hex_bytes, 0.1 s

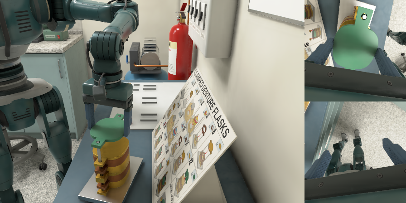R -446 122 488, 0 100 0, -76 0 -65, 110. L -112 328 532, -6 100 0, -96 -5 26, 87. Base. Camera 1347, 0 43 90, 100 0 0

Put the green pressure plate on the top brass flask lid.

8008008008008008000007F67F98408008008004B3800800800
